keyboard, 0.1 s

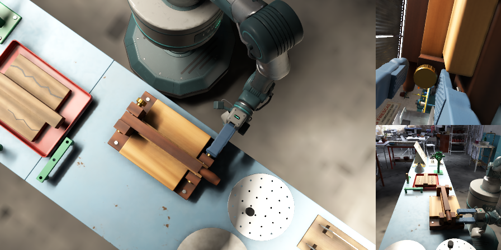R 76 1254 24, -58 -1 -82, 6 100 -5, 44. Base. Camera 1314, 0 100 9, 100 0 0

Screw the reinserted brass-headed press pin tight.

> a2 r1 w1 i4 j5 x25
